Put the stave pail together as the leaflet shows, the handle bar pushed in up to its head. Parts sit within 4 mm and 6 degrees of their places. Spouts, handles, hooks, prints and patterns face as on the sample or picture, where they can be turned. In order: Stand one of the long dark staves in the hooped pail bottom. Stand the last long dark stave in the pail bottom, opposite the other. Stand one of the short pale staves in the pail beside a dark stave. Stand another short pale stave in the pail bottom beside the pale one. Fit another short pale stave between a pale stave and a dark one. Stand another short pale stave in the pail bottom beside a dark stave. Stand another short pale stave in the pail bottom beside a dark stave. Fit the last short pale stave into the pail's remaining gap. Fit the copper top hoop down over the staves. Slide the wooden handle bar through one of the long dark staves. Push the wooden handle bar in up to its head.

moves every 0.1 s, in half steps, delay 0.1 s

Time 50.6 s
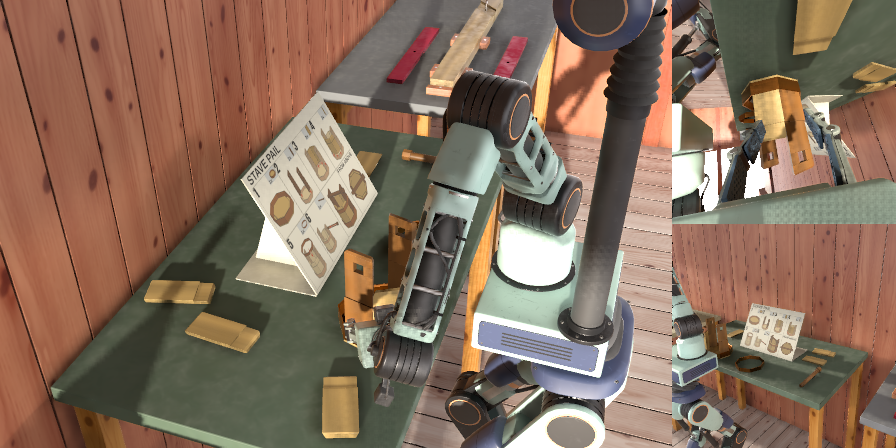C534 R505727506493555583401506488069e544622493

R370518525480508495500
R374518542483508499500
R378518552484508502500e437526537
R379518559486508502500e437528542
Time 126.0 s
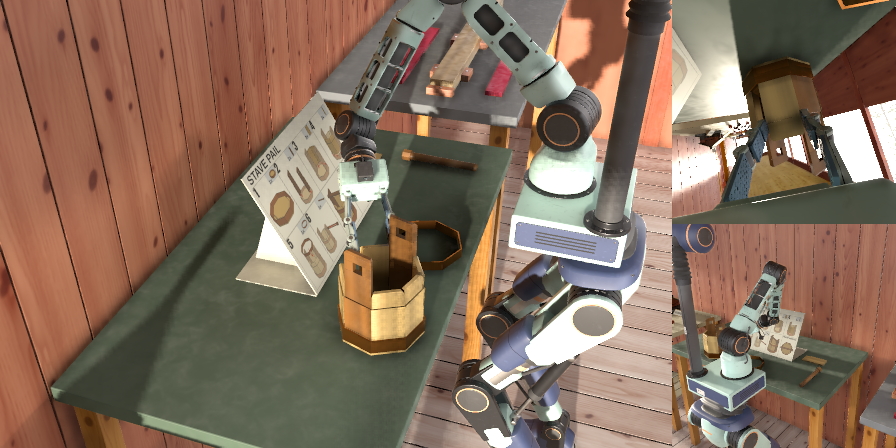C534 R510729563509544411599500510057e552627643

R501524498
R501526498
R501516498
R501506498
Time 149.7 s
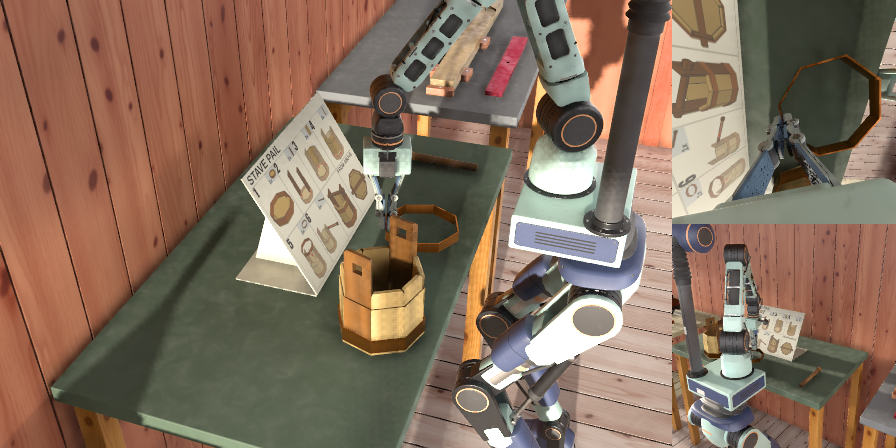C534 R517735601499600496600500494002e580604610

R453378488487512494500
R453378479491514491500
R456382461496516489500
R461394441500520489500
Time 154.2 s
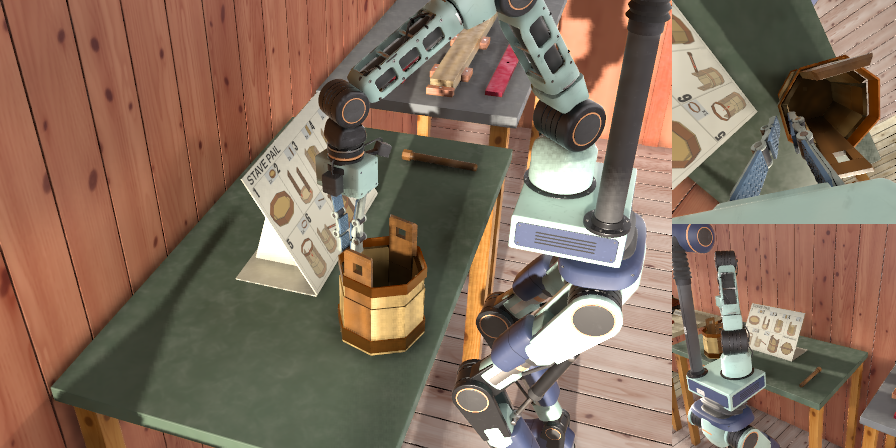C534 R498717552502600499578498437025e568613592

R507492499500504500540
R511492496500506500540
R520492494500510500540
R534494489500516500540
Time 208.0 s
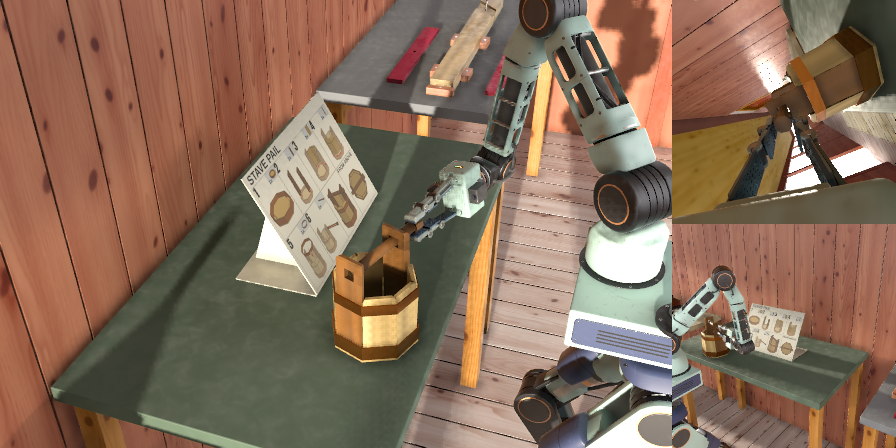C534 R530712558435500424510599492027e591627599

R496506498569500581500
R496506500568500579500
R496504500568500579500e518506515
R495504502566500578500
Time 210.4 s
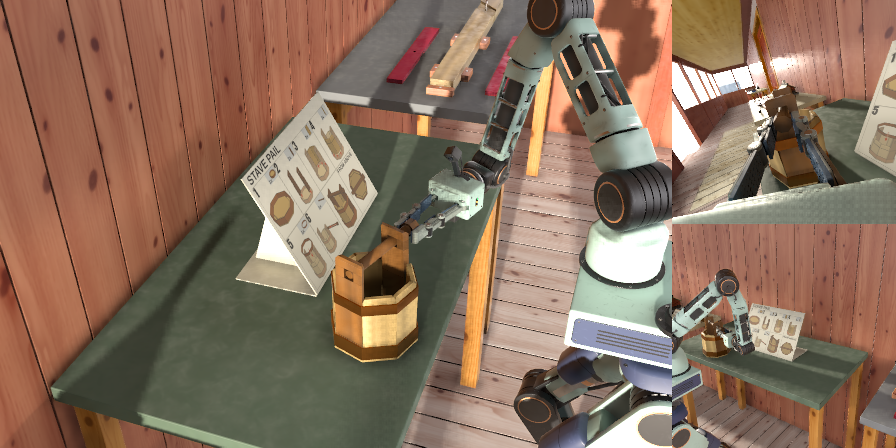C534 R527714557435500424424501565027e596630604

R502500501502498501540
R504498506502498501540
R517492521502496505540
R527484537506494511540
R522476549516482518535
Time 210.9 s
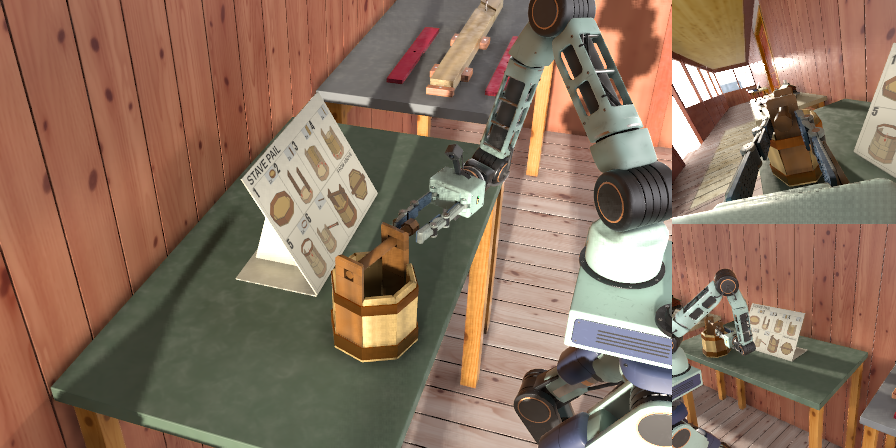C534 R528713559436500423423498564048e597630605

R508470554528472521500
R489470548537466521500
R473472536539466515500
R462472525541468512500
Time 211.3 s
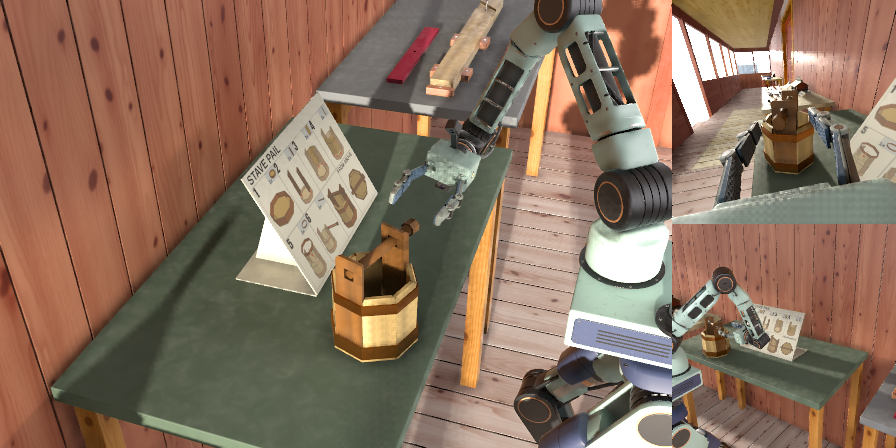C534 R530708569451507413415476546083e598627602

R457474518542468510500
R453474512544468509500
R455478508543470506500
R459480503541474506500
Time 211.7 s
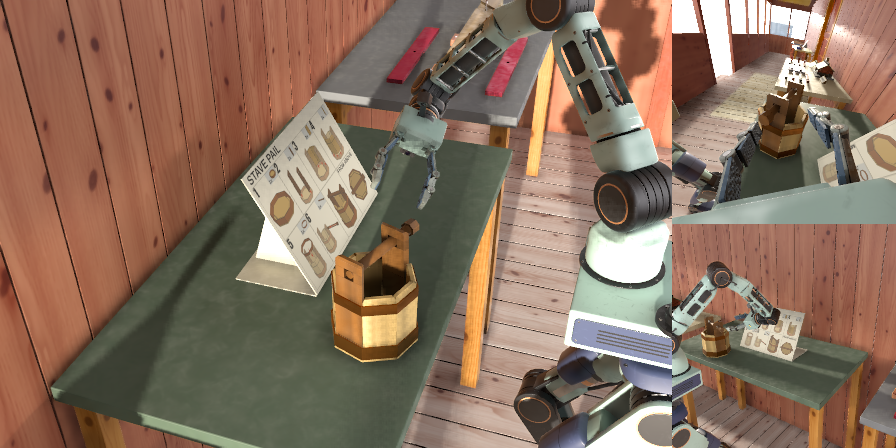C534 R521702574472533410409460513083e592622594

R462484501537478506500
R470486499531482505500
R476490500523486504500
R487494501513494501500
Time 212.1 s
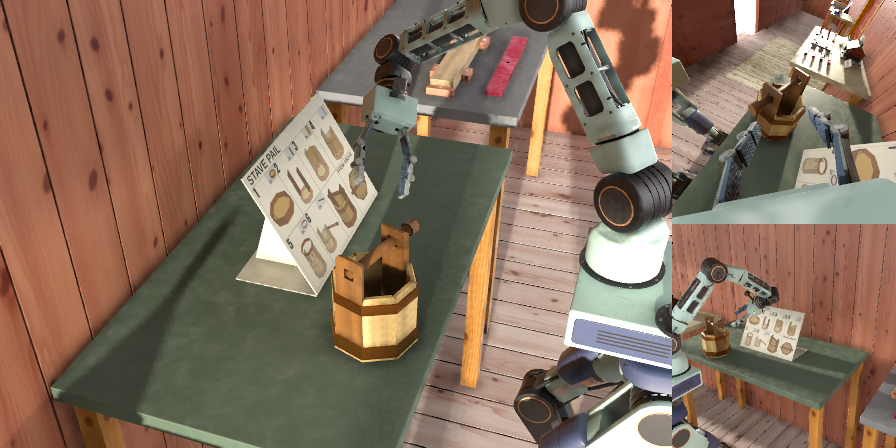C534 R513698574487557419411457484083e587619586

R496500500504498502500
hold
hold
B499500500
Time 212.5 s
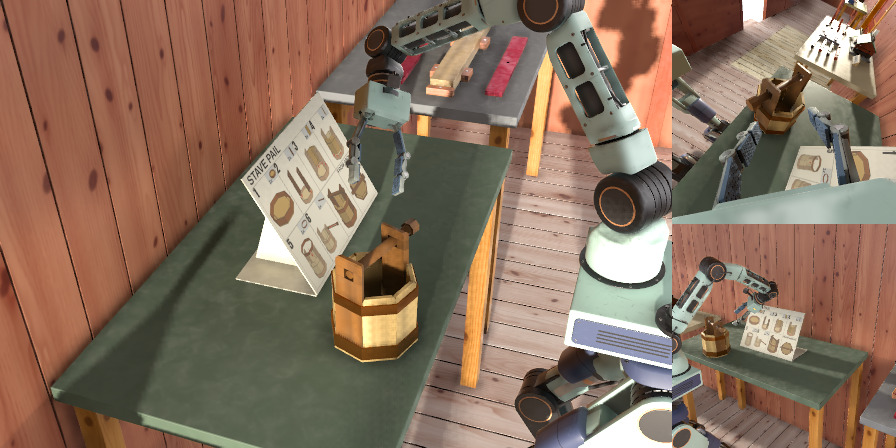C534 R512698575489561422412457479083e586619585

B491500500
B476501500
B461502501
B452502501
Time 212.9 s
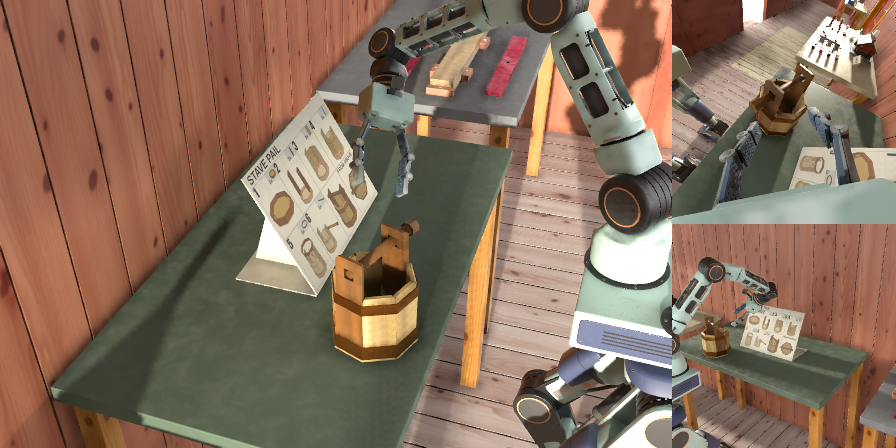C534 R515698573489561421412457479083e590619583

B452502501
R500500500 B459502500
B472502500
B489501500
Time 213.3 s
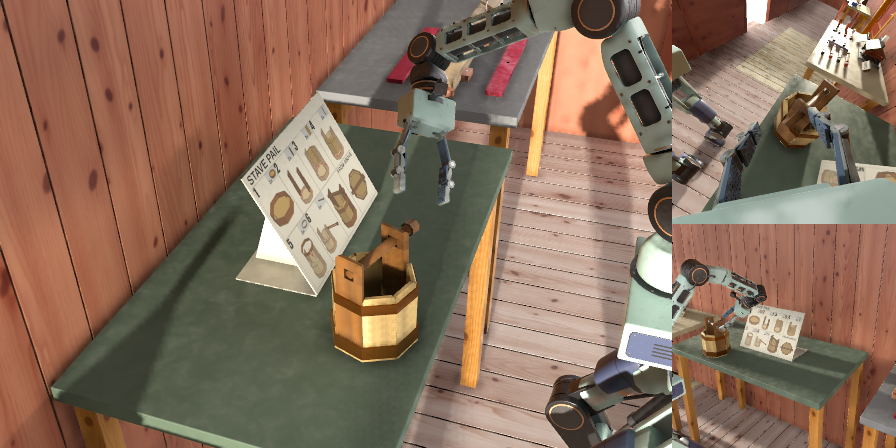C534 R534697564489561422413456479083e608619575

hold
hold
hold
hold
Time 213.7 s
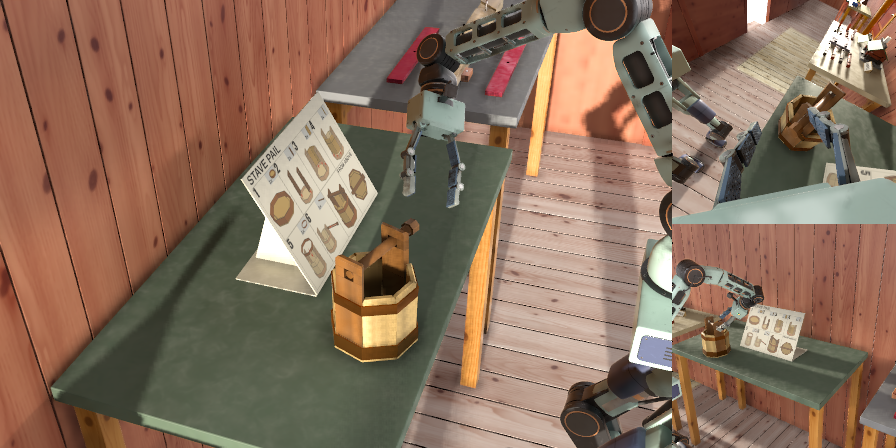C534 R536698563489561422412457479083e611618573

hold
R486494498509494500500
R474486495522488499500
R467484491537484501500
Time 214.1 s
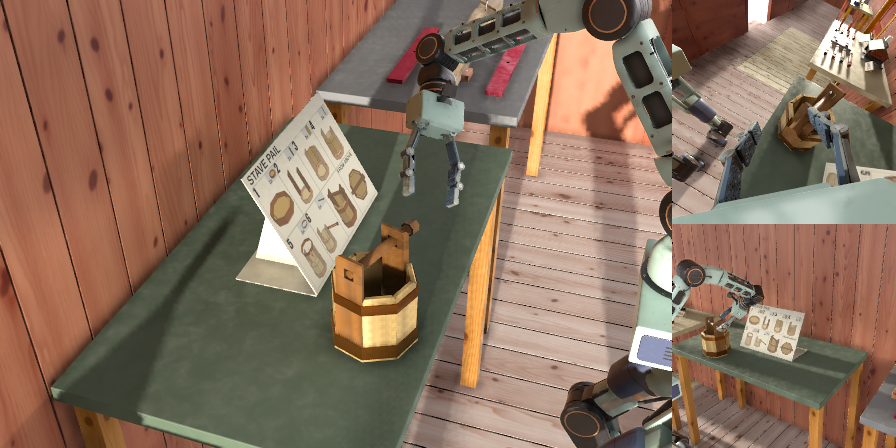C534 R535697563490563423413457476083e610619573

R468484492545480503500
R473486488549478503500
R475494482553478504500
R480498476553478509500
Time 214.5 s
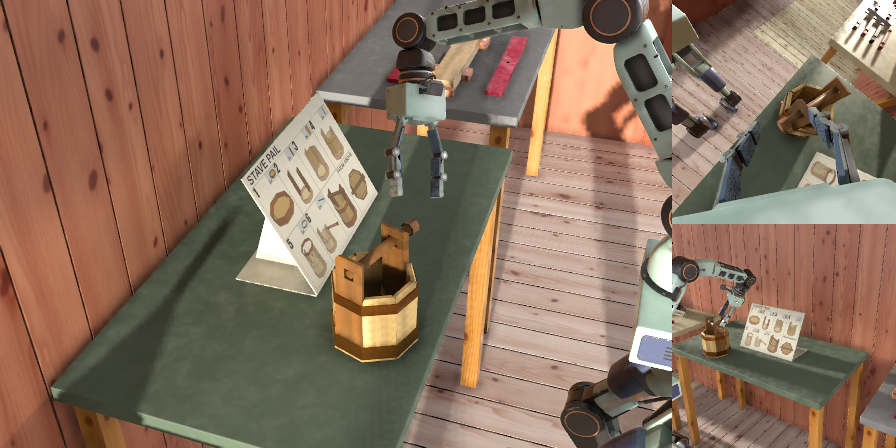C534 R529694561499584445418468452083e606615563

R482500472551478510500
R482506472547480508500
R482512472541484507500
R486518478530488507500
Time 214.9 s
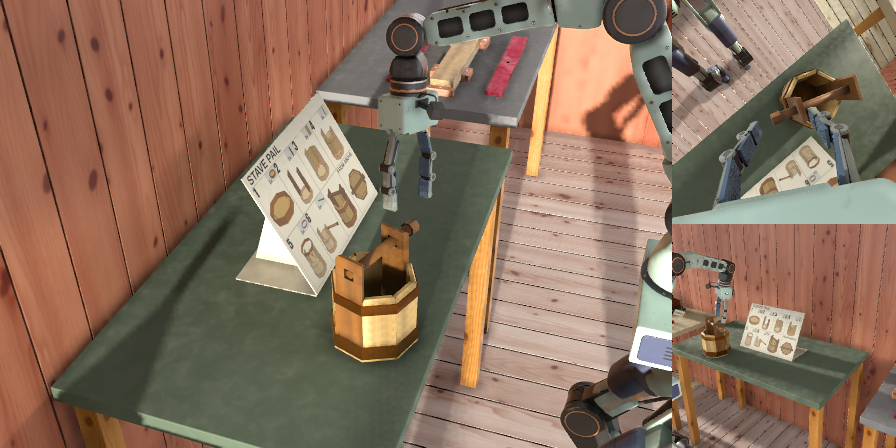C534 R524694555500598480430486430083e608609549

R490520484517490506500
R494514493507496503500
hold
R500500500500500500500
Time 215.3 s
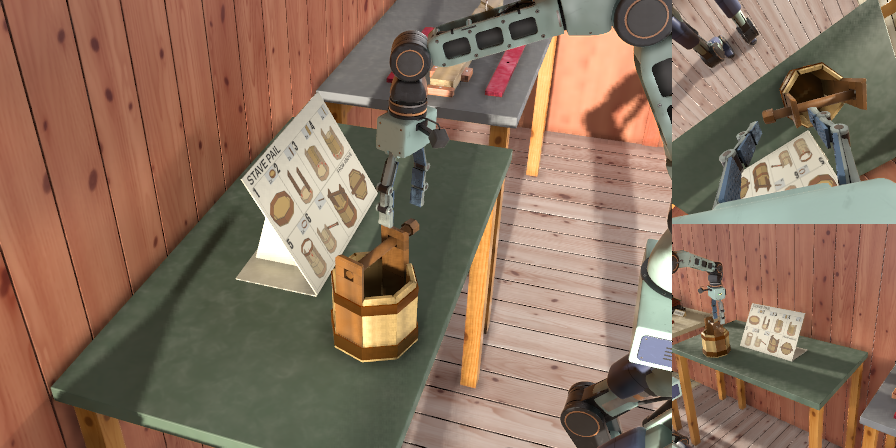C534 R522698551497600496435495424083e609608544

R500500500
hold
hold
hold
R505518502
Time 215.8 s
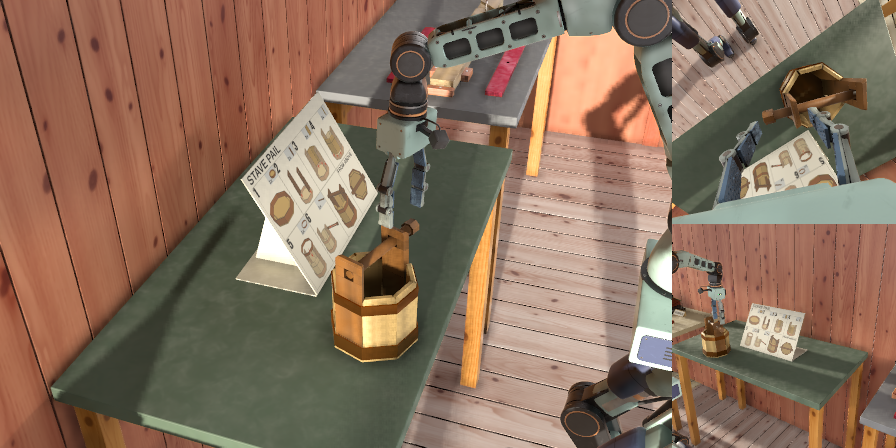C534 R522698551497600496435495424083e609608544

R508534506503502499500
R506538505
R502530501
R500518500
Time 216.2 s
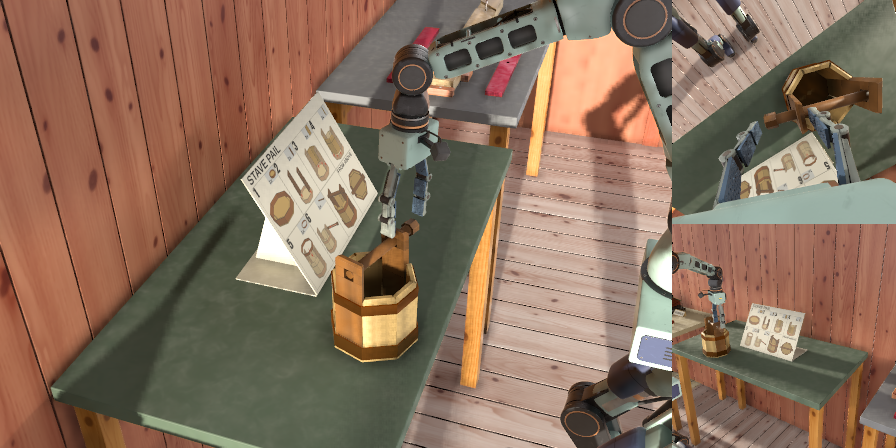C534 R523704552497600497435496424083e608608544

hold
hold
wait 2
R499498497499500502468
hold
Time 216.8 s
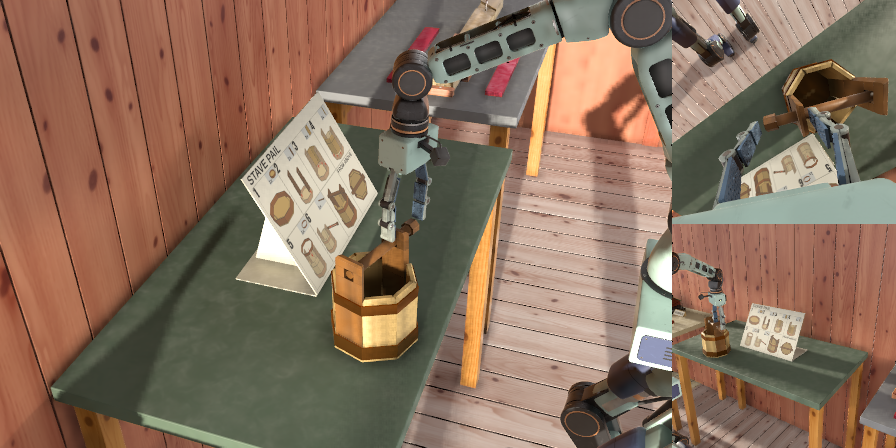C534 R523706552497600497435496424083e608609544

hold
R500500500498500499500
hold
hold
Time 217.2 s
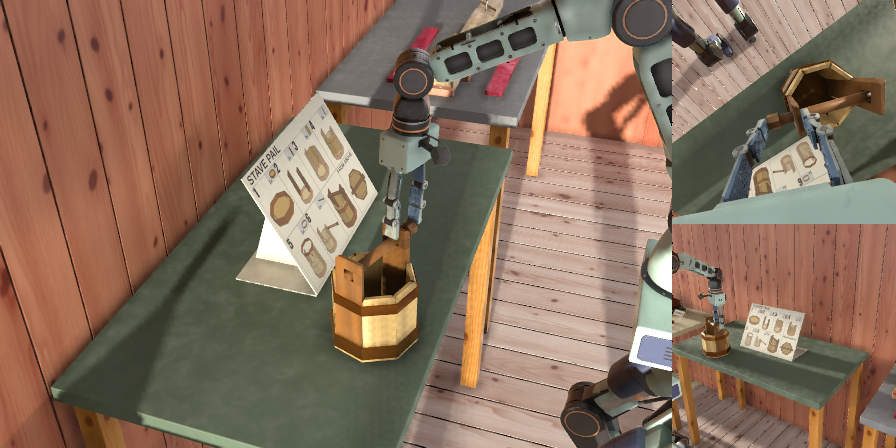C534 R523705552496600496435495424052e608608544

hold
hold
R493500492500500500460
R487500485500500500460
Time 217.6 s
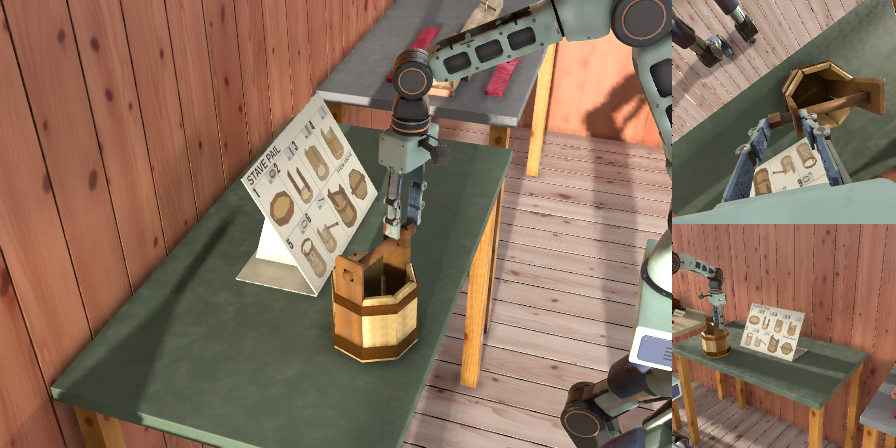C534 R523705552497600496435495424052e608608544

R489500486500500500460
R496500494500500500460
R498502499500500500468
hold
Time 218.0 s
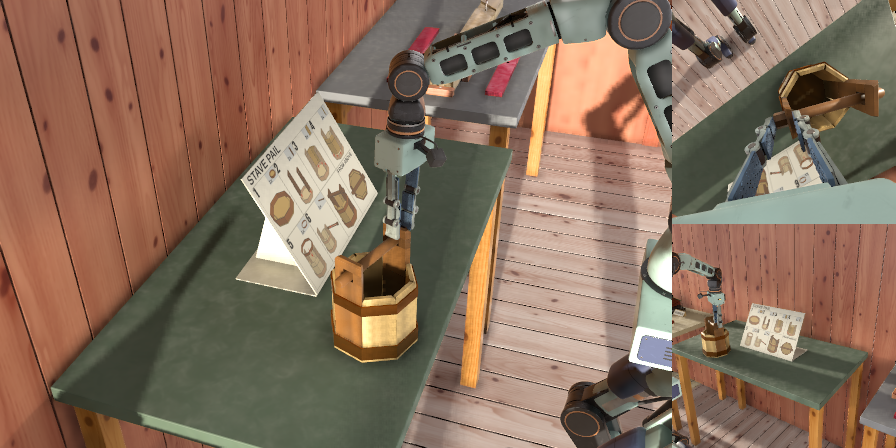C534 R521705550497600496435495424031e607609544

hold
R500502500
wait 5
R503504503500500500500
R506504507503500499500
hold
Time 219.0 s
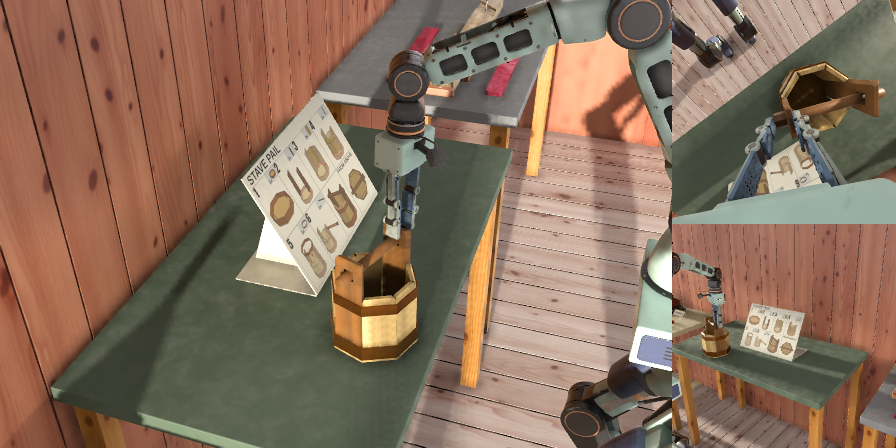C534 R521705550497600497435496424031e607609544

hold
hold
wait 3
R503502503501500498520
R501500503
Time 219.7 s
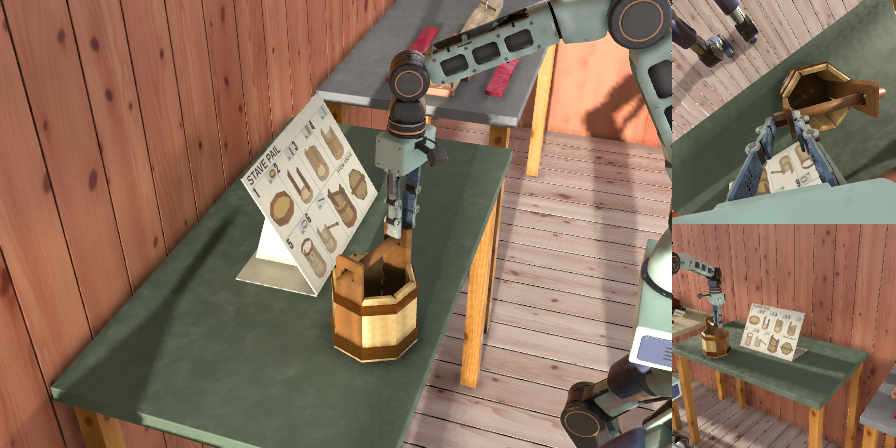C534 R522705550498600497435496424031e607609544

R501492503
R500482500
R500468500
R500456500
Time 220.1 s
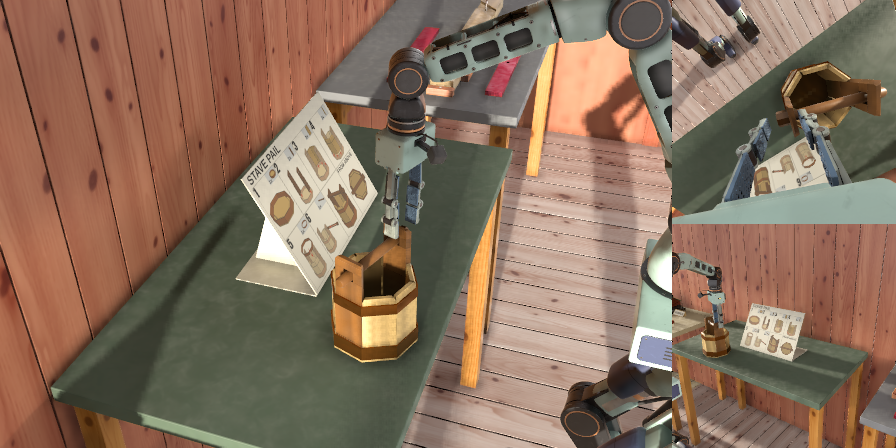C534 R522704551498600498435497424051e607609544

R500446500
R500446500
R500458500
R500474500
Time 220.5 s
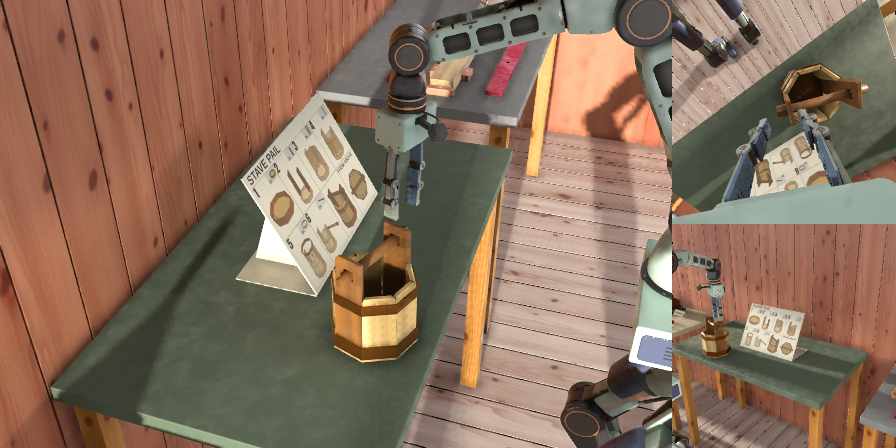C534 R522693551498600498435497424051e609608543

R500486500
hold
hold
hold
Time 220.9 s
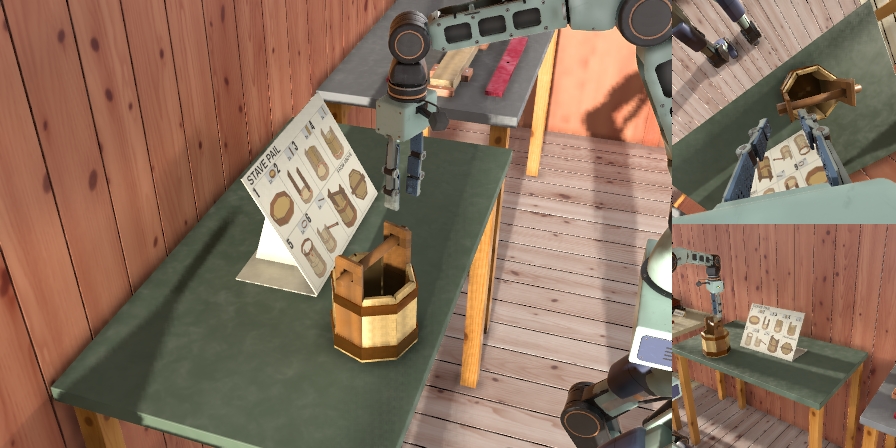C534 R522689551498600498435497424051e610607542

hold
hold
hold
hold
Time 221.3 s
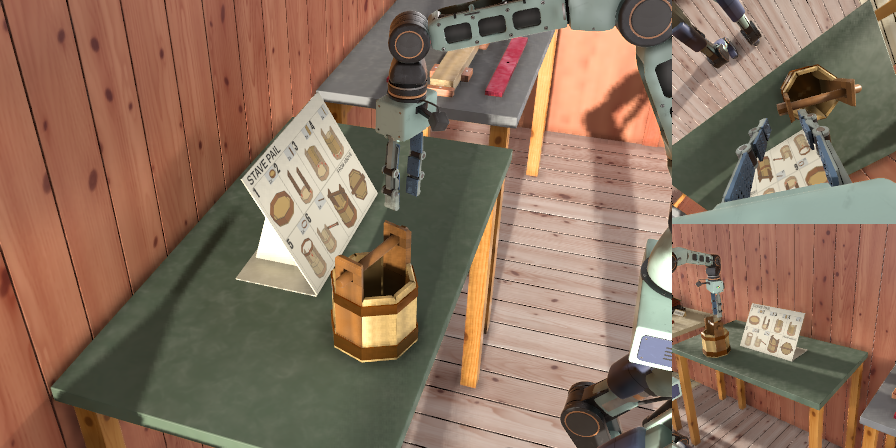C534 R522689551498600498435497424051e610607542

hold
hold
hold
hold
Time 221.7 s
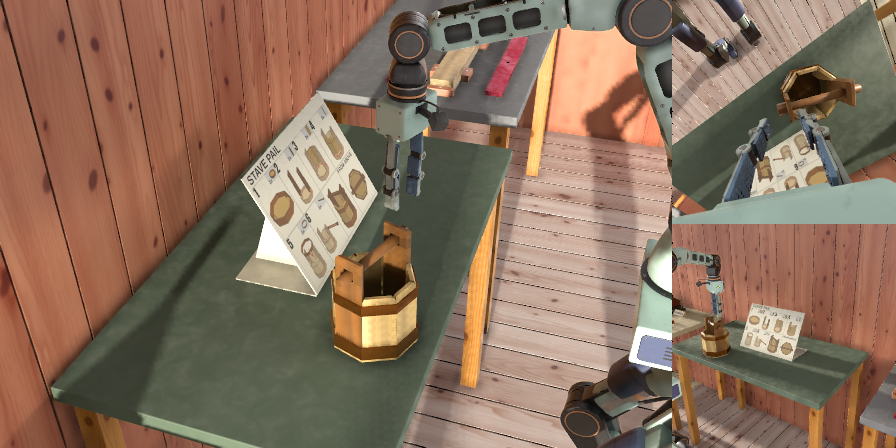C534 R522689551498600498435497424051e610607542

done
